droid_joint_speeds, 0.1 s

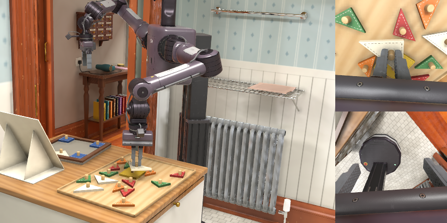R joints -41 142 60 114 -77 37 154, 423 -160 338, -4 3 -100, 10 -99 -4, 110. L joints 94 101 -112 98 -71 -4 -14, 304 551 80, 0 0 -100, 98 -18 0, 11. Torso joints 785. Base. Camera 630 2052 682, -27 -93 -25, -96 27 5

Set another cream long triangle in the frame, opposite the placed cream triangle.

[0.00, 0.00, 0.00, 0.00, 0.00, 0.00, 0.01, 0.00, -0.09, -0.33, 0.01, 0.46, 0.03, -0.15, 0.87, 1.00, 0.000, 0.000, 0.000, 0.00]
